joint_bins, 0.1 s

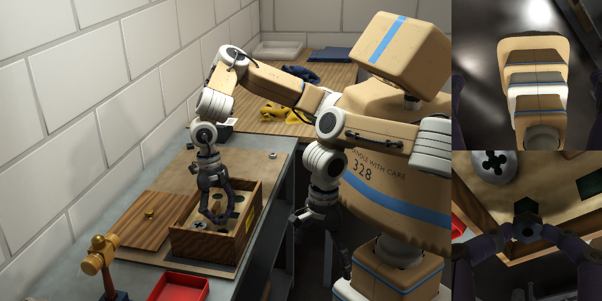R joints -52 146 56 98 -65 33 -34, 420 -252 125, -3 17 -99, -99 -13 1, 23, tips 0 -19 144, 0 21 146. L joints 124 -3 -99 93 -78 30 -84, 345 35 147, 0 0 -100, 0 -100 0, 126, tips 0 75 146, 0 -74 147. Torso joints 408. Camera 925 590 815, -48 -75 -45, -83 56 -6

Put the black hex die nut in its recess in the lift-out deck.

127 128 128 128 129 127 128 17 128 128 128 128 128 128 128 128 128 128 128 128 128 255 128 128 128 128 128 128 128
